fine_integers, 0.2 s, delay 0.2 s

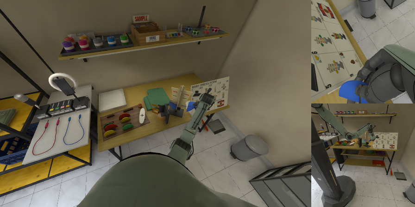R 614 -449 984, 75 18 -64, -43 -60 -67, 0, tips 21 47 148, 31 65 150, 8 64 149, -13 51 67. Base. Head -10 49. Camera 107 -13 1679, 64 -11 -76, -17 -99 0
61450,-44875,98402,-22463,9888,-9134,0,2074,4679,14770,3119,6473,14987,835,6356,14909,-1336,5141,6694,0,0,0,-1733,8594

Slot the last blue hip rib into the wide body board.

61971,-45048,97705,-22656,9542,-9392,0,2143,7671,13375,2718,4932,14274,682,5027,14188,-1332,5060,6764,17,0,5,-1734,8595
